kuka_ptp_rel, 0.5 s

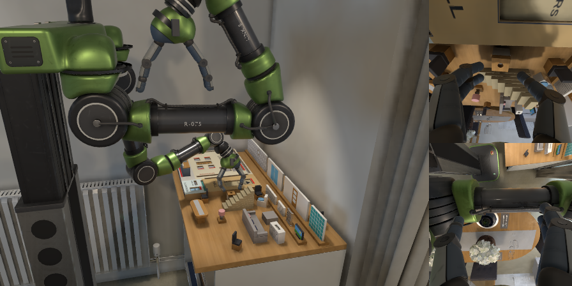R joints 5 80 131 3 109 -3, 243 -239 1493, 0 0 -100, 100 0 0, 126, tips 0 -75 146, 12 74 147, -12 74 147. L joints 20 5 102 31 -75 164, 532 280 913, -2 -34 -94, 100 -7 0, 57, tips 0 38 146, 12 -37 147, -12 -37 147. Torso joints 688. Base. Camera 168 -936 1636, 21 90 -37, 97 -22 1

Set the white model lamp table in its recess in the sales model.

L: PTP_REL {A1 -0.10, A2 -0.47, A3 -2.93, A4 0.46, A5 2.93, A6 -1.76}
L: GRIP(44.0)
L: SET_thumb({thumb_x 0.0, thumb_y -7.2, thumb_z 0.0})
L: SET_index({index_x 0.0, index_y 7.7, index_z 0.0})
L: SET_middle({middle_x 0.0, middle_y 7.7, middle_z 0.0})
